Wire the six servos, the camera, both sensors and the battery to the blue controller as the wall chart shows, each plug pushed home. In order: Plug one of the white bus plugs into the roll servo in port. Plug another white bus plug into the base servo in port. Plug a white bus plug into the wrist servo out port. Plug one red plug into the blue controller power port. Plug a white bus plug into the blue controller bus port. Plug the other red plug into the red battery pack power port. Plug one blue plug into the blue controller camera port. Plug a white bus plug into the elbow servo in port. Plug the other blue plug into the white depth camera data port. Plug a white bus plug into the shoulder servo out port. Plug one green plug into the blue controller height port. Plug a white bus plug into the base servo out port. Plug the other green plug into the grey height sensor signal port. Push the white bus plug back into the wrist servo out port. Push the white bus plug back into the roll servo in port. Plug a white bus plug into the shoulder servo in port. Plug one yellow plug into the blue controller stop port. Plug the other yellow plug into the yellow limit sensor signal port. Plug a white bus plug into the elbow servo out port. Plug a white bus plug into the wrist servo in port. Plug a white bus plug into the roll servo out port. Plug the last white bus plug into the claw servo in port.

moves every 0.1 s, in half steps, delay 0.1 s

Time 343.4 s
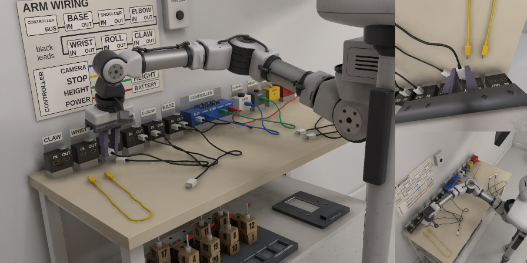C517 R436599533485597517428501431019e526545563

R482508519500500502500
R492502508
hold
hold
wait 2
R499500502495500505500
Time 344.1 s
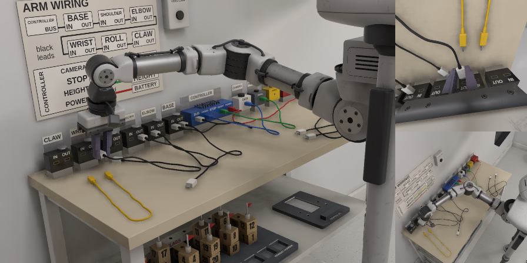C517 R431601537484597517427500431019e524548562

R497500503490500511500
R495502503486502512500
R495502503486502512500
R495502503488500511500
R495500505488500511500
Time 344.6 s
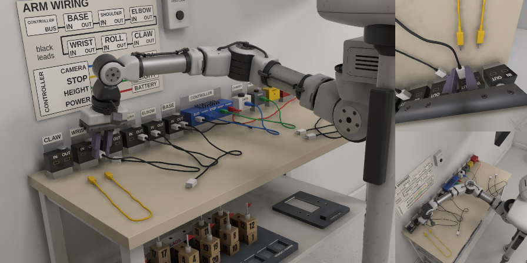C517 R430601537476597509427488433019e527550567

R495500505492500508500
R495500505
R494498508
R490500511
R487500513e492496494
